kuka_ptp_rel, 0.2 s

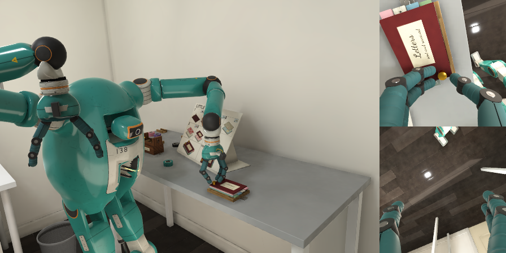R joints 89 110 -57 121 117 -99 -9, 310 -384 326, 1 0 -100, 68 73 1, 126, tips 0 -75 146, 12 74 147, -12 74 147. L joints 87 59 -89 110 -95 70 -55, 416 170 53, 0 0 -100, -58 -81 0, 23, tips 0 20 146, 12 -19 147, -12 -20 147. Torso joints 478. Base. Camera 905 -796 539, -50 83 -24, 86 50 -6

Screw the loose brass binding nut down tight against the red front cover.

L: PTP_REL {A1 -0.06, A2 -0.12, A3 0.14, A4 -0.38, A5 0.12, A6 0.04, A7 24.84}
L: GRIP(22.9)
